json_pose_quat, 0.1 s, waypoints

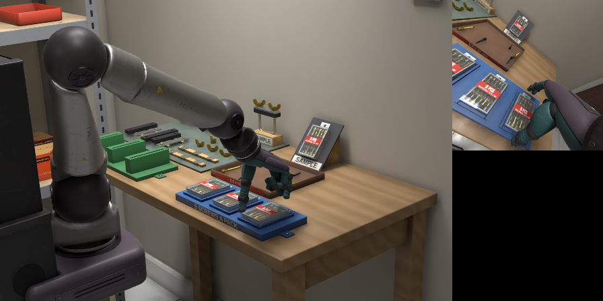R 411 -139 60, -1 2 -100, 100 -1 -1, 96, tips 15 -12 123, 23 106 124, 6 107 125, -10 40 66, -21 39 59. Base. Camera -537 -1192 653, 60 74 -32, 77 -64 -4
{"arm": {"position": [0.411, -0.139, 0.060], "rotation": [0.011, -0.710, -0.704, -0.006], "gripper": 0.096, "thumb": [0.015, -0.012, 0.123], "index": [0.023, 0.106, 0.124], "middle": [0.006, 0.107, 0.125], "ring": [-0.010, 0.040, 0.066], "little": [-0.021, 0.039, 0.059]}, "base": [0.000, 0.000, 0.000]}

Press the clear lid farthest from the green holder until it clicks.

{"arm": {"position": [0.413, -0.153, 0.080], "rotation": [0.007, -0.715, -0.699, -0.008], "index": [0.024, 0.107, 0.124], "middle": [0.006, 0.107, 0.126], "ring": [-0.010, 0.040, 0.065]}}
